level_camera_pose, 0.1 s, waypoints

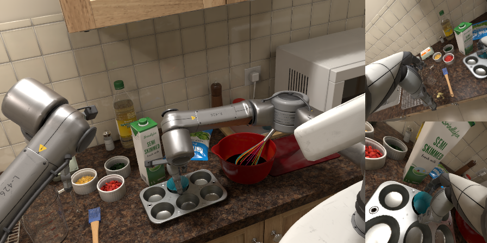R -88 692 831, 1 100 0, -12 0 99, 71, tips 12 8 134, 26 98 136, 7 93 136, -11 44 67. L -303 424 580, 0 100 0, 50 0 -86, 104, tips 9 10 133, 25 -112 135, 7 -113 135, -11 -113 131. Base. Camera 735, -5 49 87, 99 10 0
R478673458501600500488500599071t500500500i500500500m500500500r500500500 L424606395500600500550500414104t500500500i500500500m500500500r500500500 B500500500

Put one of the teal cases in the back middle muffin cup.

R478673458500600499489501599068t498502500i500501500m500497500r500500501
